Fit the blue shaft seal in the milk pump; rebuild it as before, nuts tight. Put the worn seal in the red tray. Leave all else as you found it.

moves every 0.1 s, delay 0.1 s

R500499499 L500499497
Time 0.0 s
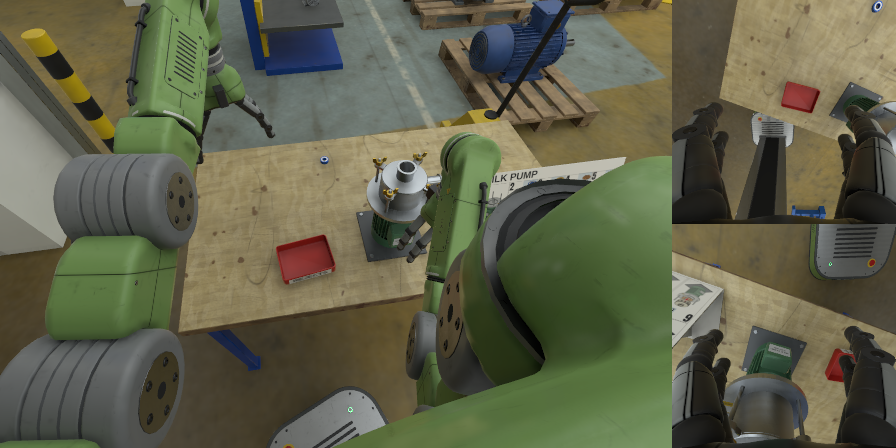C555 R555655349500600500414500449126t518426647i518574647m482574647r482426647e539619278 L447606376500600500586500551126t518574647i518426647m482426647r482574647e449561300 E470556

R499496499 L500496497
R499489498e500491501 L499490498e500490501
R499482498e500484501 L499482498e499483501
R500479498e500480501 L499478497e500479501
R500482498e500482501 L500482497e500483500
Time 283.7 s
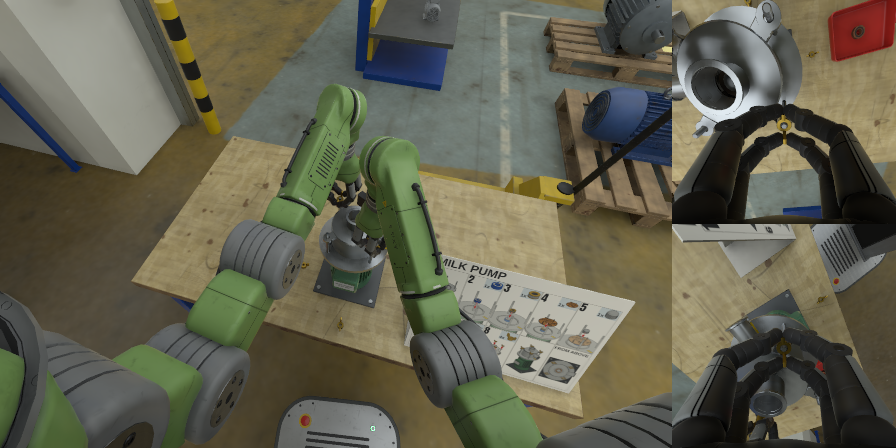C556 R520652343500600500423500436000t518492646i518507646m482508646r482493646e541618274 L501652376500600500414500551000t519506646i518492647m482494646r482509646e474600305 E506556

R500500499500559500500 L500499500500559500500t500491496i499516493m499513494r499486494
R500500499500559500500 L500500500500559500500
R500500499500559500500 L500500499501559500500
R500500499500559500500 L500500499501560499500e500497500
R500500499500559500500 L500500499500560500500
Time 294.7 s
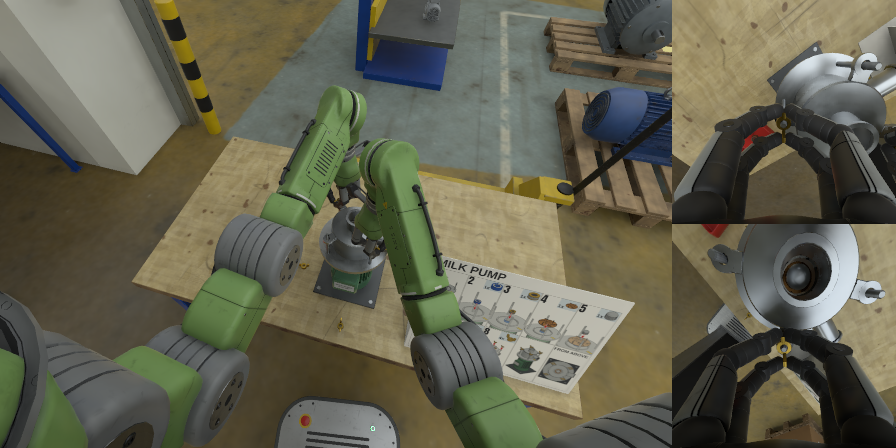C556 R520653343500600500574500568000t518492646i518507646m482508647r482493646e541618273 L502653376500600500561500420000t519507646i518492647m482492646r482508646e473596304 E506556

R500496498t500499500i500502500m500502500r500499500 L499490498t500502500i500499500m500499500r500501500
R500493498t500499499i500502499m500502499r500498499 L500488499t500502500i500499499m500498499r500502500
R500491499t500498499i500503499m500503499r500498499 L500490499500496500500t500503499i500498499m500498499r500503499
R500490499t500494500i500507500m500506500r500493500 L500494499500475501500t500507500i500493500m500493500r500507500
R500491499500497500500r500493500 L499497499500453501500r500507500
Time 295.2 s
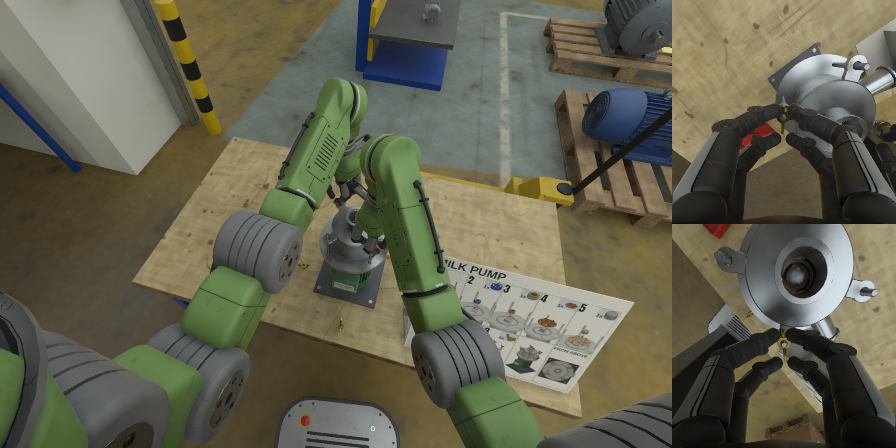C556 R521650343500600500574500568006t518488646i518510646m482512646r482490646e541616274 L502649377500600500565500424006t519511646i518489647m482489646r482511646e474594305 E506556

R500494499500476500500r500494501 L500499499500441500500i500495500
R500498499500453500500t500498500 L500499499500438500500t500502500
R499499499500440500500i500501500 L500499499500438500500m500499500
R500499499500438500500i500501500 L500499498500438500500
R500499498500438500500 L499499498500438500500
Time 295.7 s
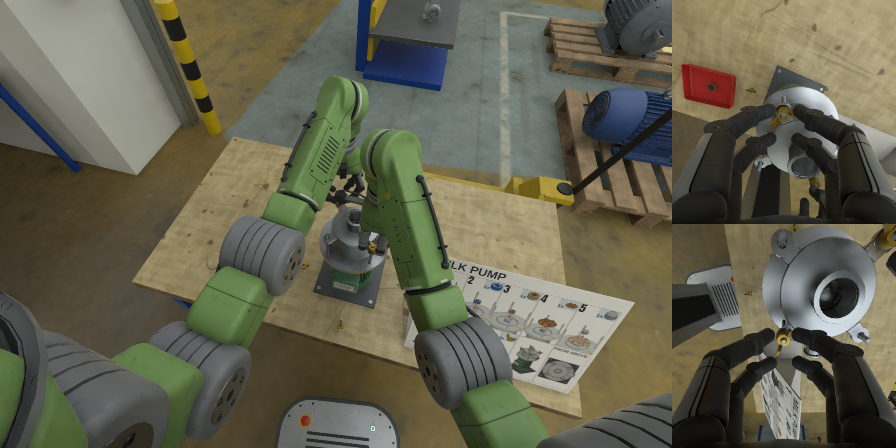C556 R520648343500600500515500599017t518483646i518516646m482517647r482483647e541612273 L502649377500600500598500521017t519517646i518483647m482484647r482517647e474599305 E506556

R500499498500438500500 L499499499500438500500
R500499499500438500500 L500500499500438500500
R500500499500439500500 L500500499500439500500
R500499499500439500500e501497500 L500499499500439501500
R499499499500438500500e500502502 L500499499500438501500e502505504
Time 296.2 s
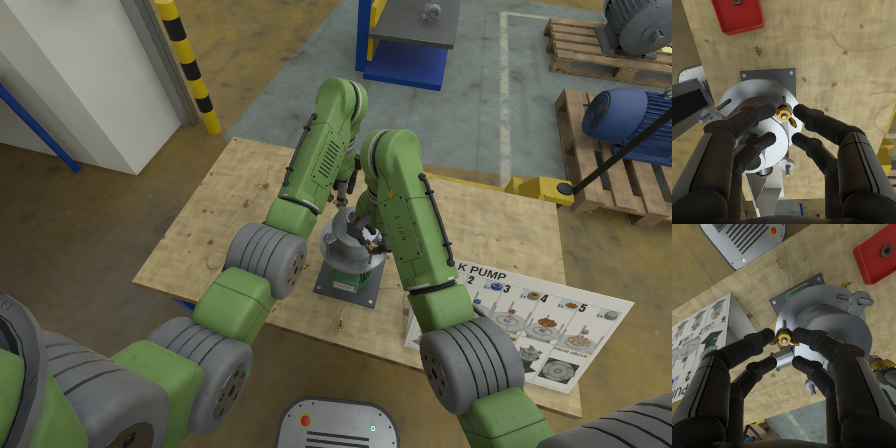C556 R521648343500600500418500557018t518483646i518517646m482517647r482483647e542606271 L502649377500600500524500597018t519517646i518483647m482483647r482517647e474604306 E506556

R499499499500438500500e499503503 L500500498500438500500e501500502
R500499499500438500500 L500498499500438500500
R500500498500438500500 L499500498500438500500
R500500498500438500500 L500499499500438500500
R500499499500439500500 L500499499500439500500
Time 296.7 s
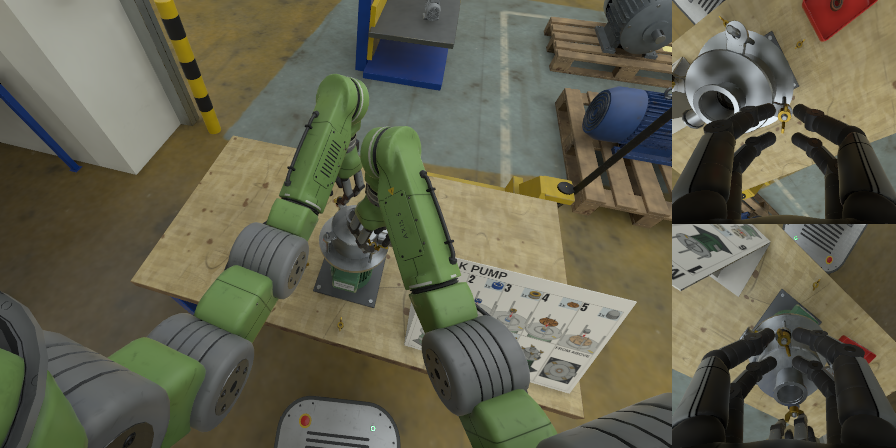C556 R520647343500600500413500450018t518483646i518517646m482517647r482483647e542604271 L502647377500600500423500563018t519517646i518483647m482483647r482517647e475606307 E506556

R500499499500439500500 L499499499500438500500
R500499499500438500500e500497501 L499499499500438500500e500502502
R500499499500438500500 L499499499500438500500
R499499499500438500500e500499501 L500499498500438500500e500499501
R499499498500438500500 L500499498500438500500
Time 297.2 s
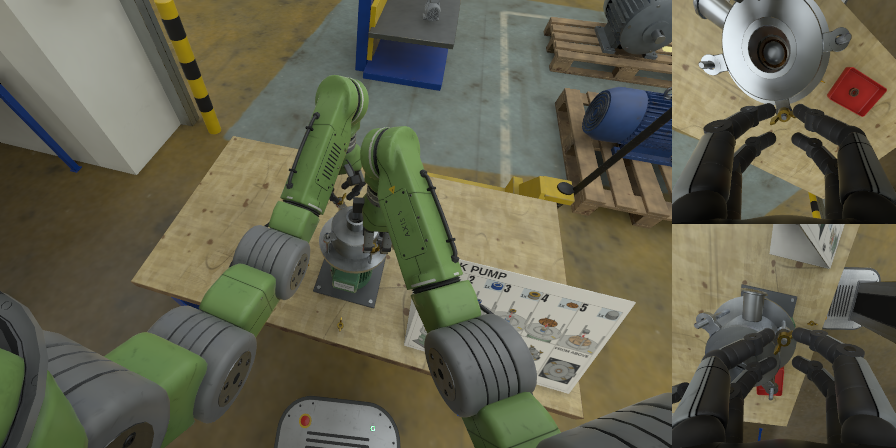C556 R521648343500600500507500400018t518483646i518517646m482517647r482483647e542601270 L501648377500600500409500458018t519517646i518483647m482483647r482517647e475609308 E506556

R500499498500438500500e499520505 L500499498500439500500e500497500
R500500499500438501500e499522506 L500499499500439500500e500496500
R500500500500438501500e499511504 L499500499500438500500e500496501
R500499499500438500500e500500501 L500498499501438500500e499498501
R500499498501438500500 L499500498500438500500
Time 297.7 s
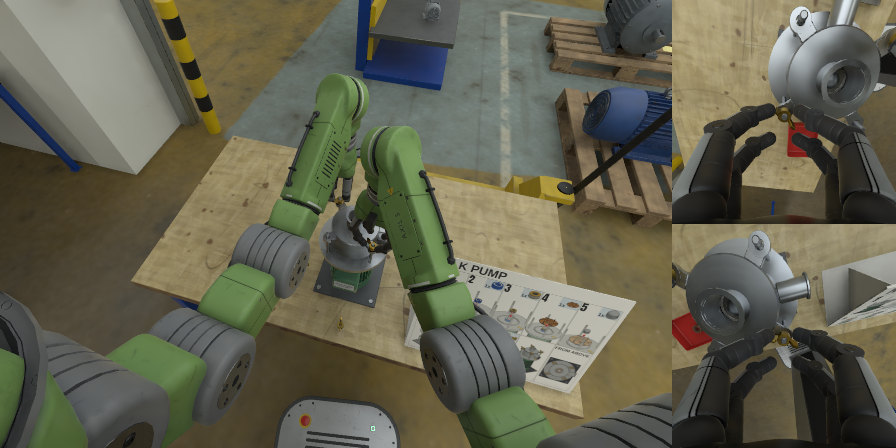C556 R521647343500600500593500463018t518483646i518517646m482517647r482483647e542605272 L502648377500600500498500400018t519517646i518483647m482483647r482517647e475608308 E506556

R500499498500438500500 L499499498500442500500
R500500499500438500500 L500498498500463500500
R500500499500443500500 L500499499501486500500e501506503
R500499499500463500500
L500500499500500500500
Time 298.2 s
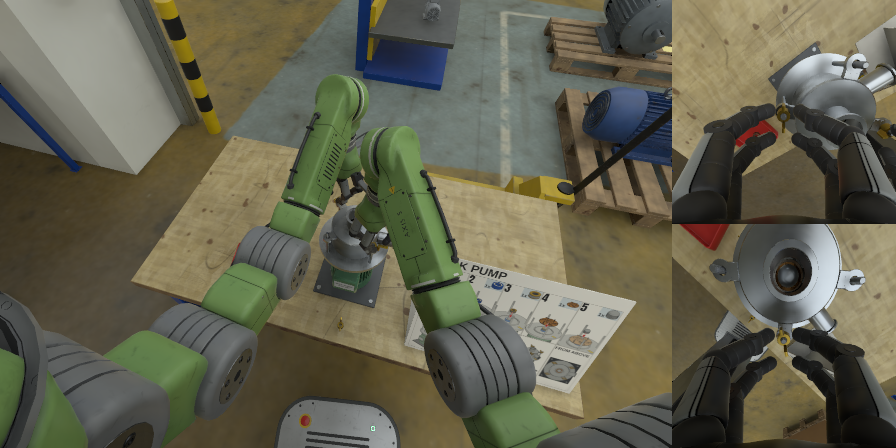C556 R521647343500600500578500563018t518483646i518517646m482517647r482483647e542601270 L502647377500600500561500421018t519517646i518483647m482483647r482517647e475610309 E506556

hold
R500500498500500500500 L499499498
hold
hold
hold
hold
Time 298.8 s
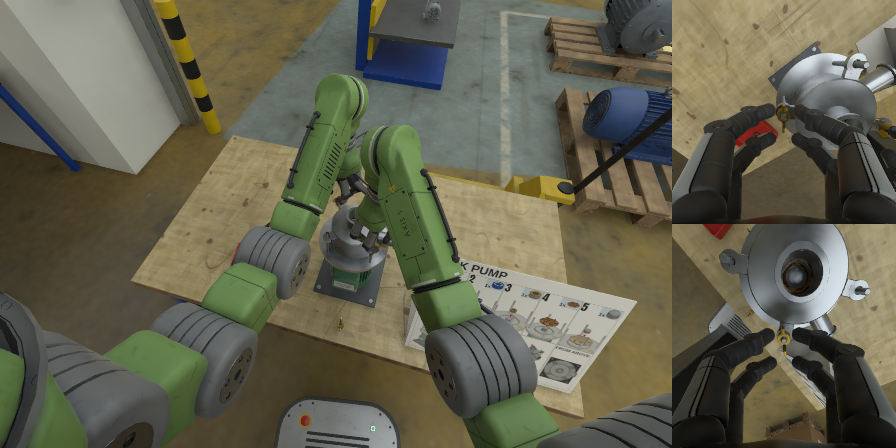C556 R521647343500600500574500567018t518483646i518517646m482517647r482483647e542600270 L501647377500600500561500420018t519517646i518483647m482483647r482517647e475610309 E506556

R499500499
R499501499
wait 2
R500499499
hold
R500504499t500505500i500495500m500494500r500506500 Lt500496500i500505500m500505500r500495500
R500512499500501500500
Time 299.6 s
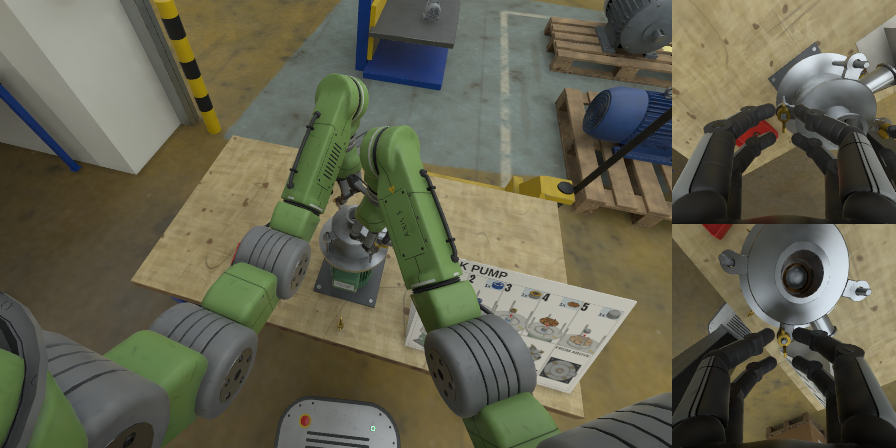C556 R520647343500600500574500567018t518483646i518517646m482517647r482483647e542601270 L501647377500600500561500420018t519517646i518483647m482483647r482517647e475610309 E506556

R500514499t500505500m500494500r500506500 L500504499t500496500i500505500m500505500r500495500
R500508499t500505500i500495500m500494500r500506500 L500512499500501500500t500496500i500505500m500505500r500495500
Rt500505500i500495500m500494500r500506500 L500513498t500496500i500505500m500505500r500495500
Rt500505500i500495500m500494499r500506499 L500507498t500496500i500505500m500505500r500495500
R500500498500514500500t500499500i500495500m500499499r500502499 Lt500496500i500506500m500506500r500495500
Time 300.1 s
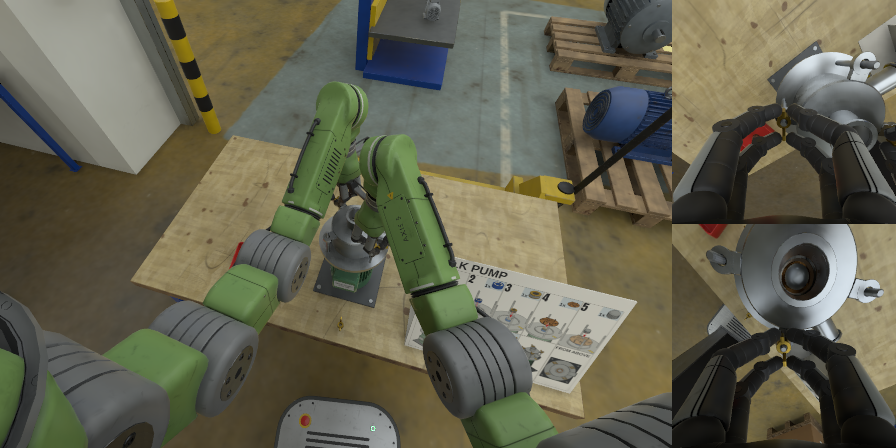C556 R520651343500600500575500567003t518490647i518509647m482509648r482492647e542603270 L502651377500600500560500420003t519510646i518490647m482491647r482510647e475612308 E506556

R500500498500537500500t500502499i500499499m500496498r500504498 Lt500496500i500500499m500501499r500500499
R500500499500554500500t500506497i500494496m500489495r500509496 L500500498500514500500t500499500i500504499m500503499r500497499
R500500499500560500500t500511495i500490494m500483492r500513494 L500500498500537500500t500496498i500509496m500509496r500491496
R500499499501561500500t500512495i500486494m500480491r500515493 L499500499500554500500t500493496i500516493m500514494r500485494
R500499499501562500500i500487494m500482492 L500500499500560500500t500491495i500518491m500516492r500483492
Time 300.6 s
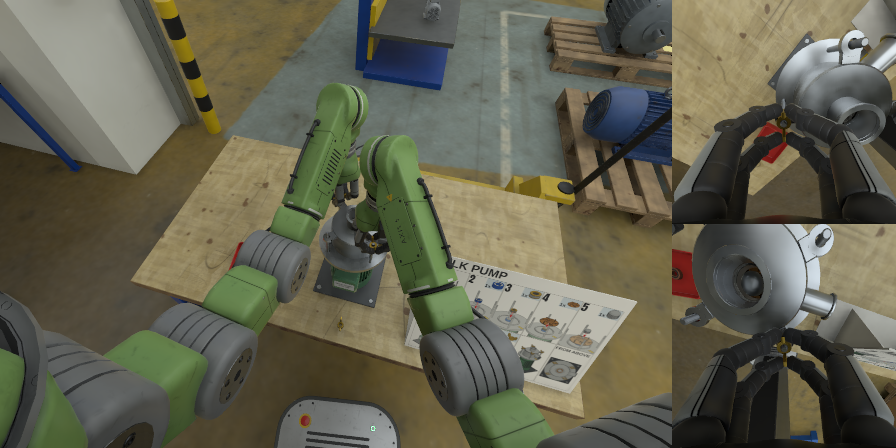C556 R520652343500600500600500495000t518492646i518507645m482509647r482493647e542607271 L502651377500600500530500404000t519507646i518491647m482493647r482509647e475612308 E506556

R500499499500562500500 L500499498500562500500i500517492r500483492
R500499499500562500500r500516493e499505505 L500499498500562500500
R500499499500562499500e499500502 L499499498500562500500e500494499
R500499498500562499500e500498502 L499499499500562500500e500499500
R500499498500562500500 L500499499500562500500
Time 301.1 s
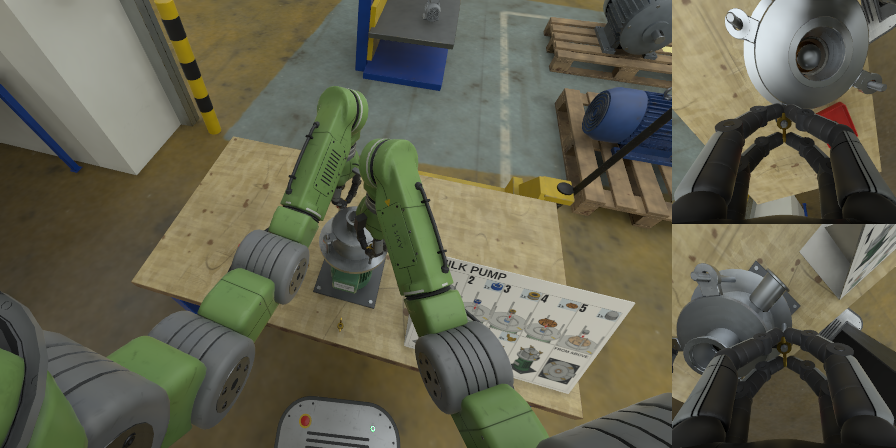C556 R520653343500600500539500408000t518492646i518507646m482508647r482494647e541612272 L502653376500600500427500431000t519507646i518492647m482494646r482508647e475610307 E506556

R500499499500562500500 L500499499500562500500
R500499499500562500500 L500499499500562500500
R500499499500562500500 L499499499500562500500
R500499499500562500500 L500499499500562500500
R500500499500562500500 L500499499500562500500
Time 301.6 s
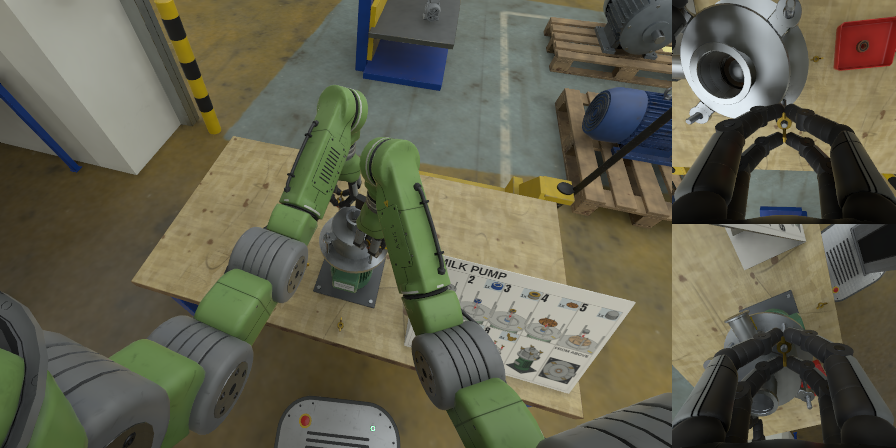C556 R521653343500600500434500425000t518492647i518507646m482508647r482494647e541616273 L502653377500600500407500536000t519507646i518492647m482494646r482508647e474608306 E506556

R500499499500562500500 L500499499500562500500
R500499499499562500500 L500499499500562500500
R500500499499562500500 L500499499500562500500
R500499499500562500500 L500499499500562500500
R500499499500562500500 L500499499500562500500
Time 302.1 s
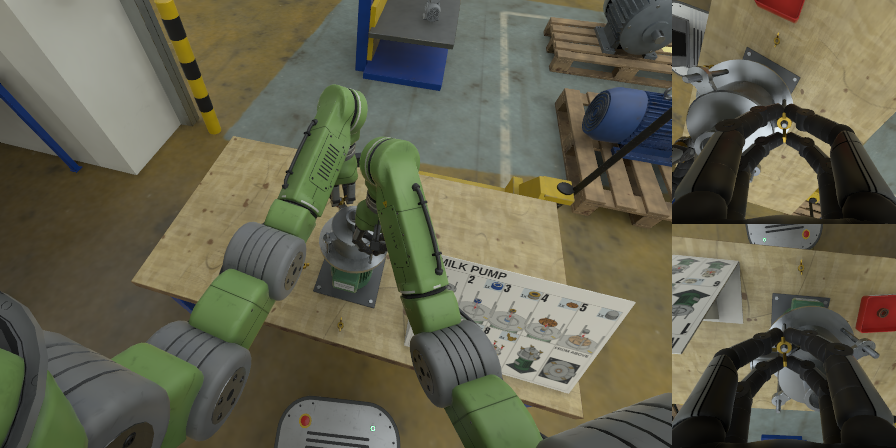C556 R521653343500600500401500517000t518492647i518507646m482508647r482494647e541618274 L502653377500600500481500598000t519507646i518492647m482494646r482508647e474603306 E506556

R500500499500562500500 L500499499500562500500
R500499499500562500500 L500499499500562500500
R500499499500562500500 L501499498501562500500
R500500499500562500500 L501499498501562499500
R500499499500562500500 L500499498500562500500
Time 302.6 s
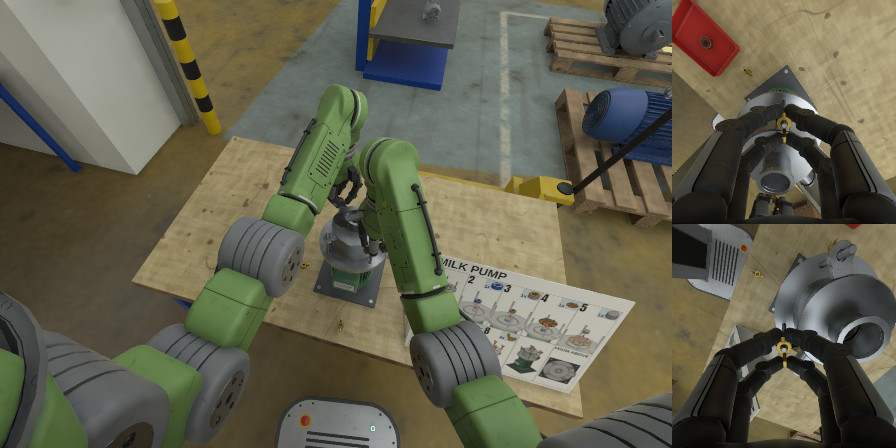C556 R521653343500600500472500596000t518492647i518507646m482508647r482494647e541618274 L502653377500600500580500560000t519507646i518492647m482494646r482508647e474598305 E506556

R500499499500562500500 L500499498500562500500
R500499499501562500500e500496499 L501499498500562500500e501498502
R500499499501549500500 L500499498500562500500
R500499499501525500500 L500499498500562500500
L500499498500548500500e500499502
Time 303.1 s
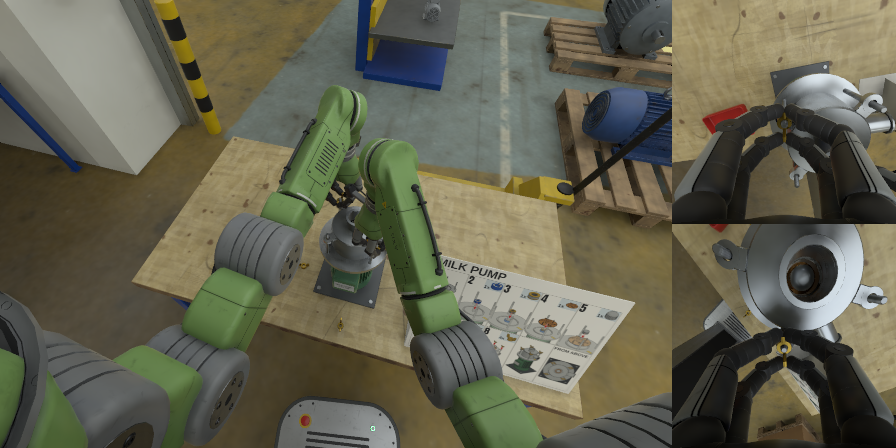C556 R520653343500600500573500569000t518492647i518507646m482508647r482493647e541617273 L502653377500600500583500444000t519507646i518492647m482494646r482508647e474596304 E506556

L500499498500525500500
hold
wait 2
Rt500505497i500494497m500491496r500508496 Lt500495498i500508497m500507497r500491497
Rt500499500i500499500m500499500r500501500 L500497498t499500500i500501500m500501500r500499500
Ri500501500m500501500r500499500 L500494498t500501500i500499500m500499500r500501500
